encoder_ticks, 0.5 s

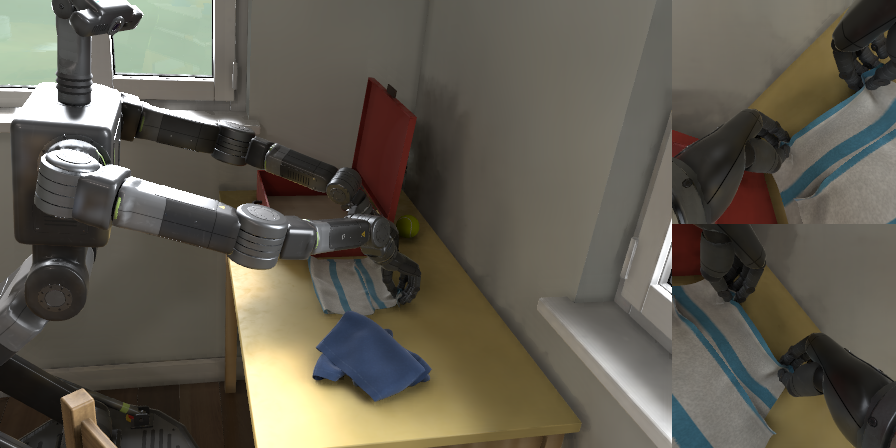R joints 81 14 -93 48 70 -41 23, 699 -81 23, 1 0 -100, 94 34 1, 0, tips 16 51 120, 21 61 127, 3 55 125, -13 51 122, -28 53 109. L joints 78 11 -83 45 55 -47 35, 709 81 24, 1 -1 -100, -99 15 -2, 0, tips 16 -52 120, 23 -61 127, 4 -54 124, -13 -52 122, -27 -53 109. Torso joints 247. Base. Camera 225 -1331 818, 22 88 -43, 97 -21 8
2972,2208,995,2595,2839,1582,2311,0,16,51,120,21,61,127,3,55,125,-13,51,122,-28,53,109,2934,2172,1099,2561,2675,1509,2450,0,16,-52,120,23,-61,127,4,-54,124,-13,-52,122,-27,-53,109,247,0,0,2048

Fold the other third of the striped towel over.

2993,2243,1003,2659,2830,1564,2328,0,17,62,115,20,44,121,4,50,122,-13,51,122,-28,53,109,2951,2209,1100,2650,2643,1469,2506,0,17,-61,115,20,-44,120,5,-49,122,-13,-51,122,-27,-53,109,247,0,0,2048
